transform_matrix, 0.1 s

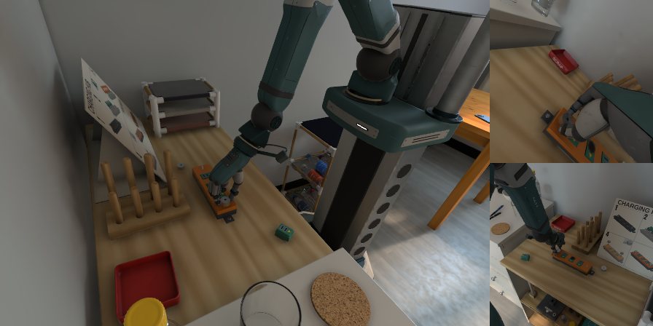R 547 96 829, 0 0 -100, 99 16 0, 9, tips 15 29 124, 16 62 126, 7 44 72. Camera 727 548 1298, -36 -73 -58, -92 39 8
matrix: -0.163 0.987 0.002 0.547 0.987 0.163 0.001 0.096 0.000 0.002 -1.000 0.829; gripper: 0.009; thumb: 0.015 0.029 0.124; index: 0.016 0.062 0.126; middle: 0.007 0.044 0.072

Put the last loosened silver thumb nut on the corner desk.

matrix: -0.165 0.986 0.002 0.547 0.986 0.165 0.003 0.095 0.003 0.002 -1.000 0.839; gripper: 0.000; thumb: 0.016 0.042 0.121; index: 0.018 0.049 0.122; middle: 0.007 0.044 0.069
